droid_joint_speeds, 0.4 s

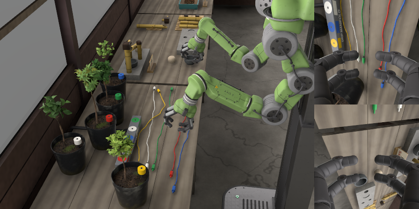R joints 32 -15 38 94 36 -111 4, 467 -438 981, 38 -23 -90, 93 4 38, 26, tips 18 -21 131, 18 21 130, -18 21 130, -18 -21 130. L joints -1 -34 49 102 36 -112 39, 457 192 982, 41 0 -91, -91 -2 -41, 26, tips 18 21 131, 18 -21 130, -18 -21 130, -18 21 130. Torso joints 817. Base. Camera 253 1460 1969, 18 -81 -56, -98 -18 -4

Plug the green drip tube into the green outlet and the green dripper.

[0.01, -0.01, 0.00, 0.01, 0.01, 0.00, -0.01, 0.79, 0.000, 0.000, 0.000, 0.000, 0.000, 0.000, 0.000, 0.000, 0.000, 0.000, 0.000, 0.000, -0.01, -0.01, 0.00, 0.02, -0.01, 0.00, 0.01, 0.79, 0.000, 0.000, 0.000, 0.000, 0.000, 0.000, 0.000, 0.000, 0.000, 0.000, 0.000, 0.000, 0.000, 0.115, 0.192, 0.060]
